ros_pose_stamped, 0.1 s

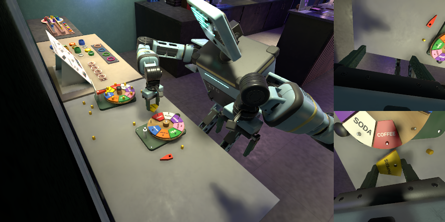R 466 -164 77, 0 0 -100, 99 14 0, 55. L 457 329 265, 0 0 -100, 0 -100 0, 110. Base. Camera 892 523 740, -46 -60 -65, -82 58 5
right_pose: {position: {x: 0.4664, y: -0.1635, z: 0.0766}, orientation: {x: -0.655, y: -0.756, z: -0.001, w: 0.001}}
right_gripper: {position: 0.0553}
left_pose: {position: {x: 0.4574, y: 0.3285, z: 0.2651}, orientation: {x: -1.000, y: 0.000, z: 0.000, w: 0.000}}
left_gripper: {position: 0.1100}
base: {forward: 0.0000, left: 0.0000, turn_left: 0.000}

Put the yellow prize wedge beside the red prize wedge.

right_pose: {position: {x: 0.4744, y: -0.1491, z: 0.0806}, orientation: {x: -0.712, y: -0.702, z: -0.002, w: 0.001}}
right_gripper: {position: 0.0443}
left_pose: {position: {x: 0.4572, y: 0.3286, z: 0.2654}, orientation: {x: -1.000, y: 0.000, z: 0.000, w: 0.000}}
